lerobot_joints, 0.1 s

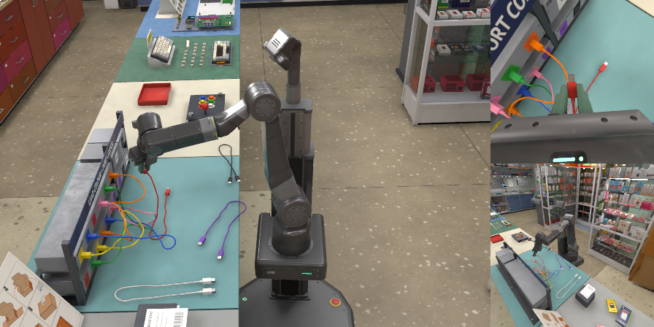R joints 75 20 78 -23 72 67, 56 -517 197, -30 -28 -91, -69 72 1, 15. Torso joints 315. Base. Camera 1596 -13 1228, -83 -8 -54, -8 100 -3
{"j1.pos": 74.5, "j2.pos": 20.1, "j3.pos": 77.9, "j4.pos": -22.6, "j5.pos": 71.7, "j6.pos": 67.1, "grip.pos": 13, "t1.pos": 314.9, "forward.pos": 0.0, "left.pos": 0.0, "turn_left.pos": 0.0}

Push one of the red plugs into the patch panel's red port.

{"j1.pos": 70.2, "j2.pos": 20.5, "j3.pos": 75.8, "j4.pos": -20.8, "j5.pos": 71.4, "j6.pos": 61.2, "grip.pos": 0, "t1.pos": 314.9, "forward.pos": 0.0, "left.pos": 0.0, "turn_left.pos": 0.0}
